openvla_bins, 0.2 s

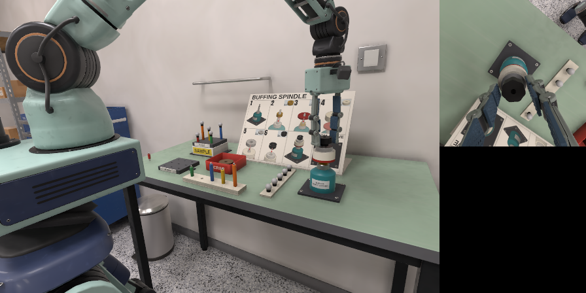R 290 -27 648, 8 96 26, -96 15 -25, 46. Base. Camera 328, -7 -96 -26

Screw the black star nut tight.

128 128 128 122 51 107 86 128 128 128
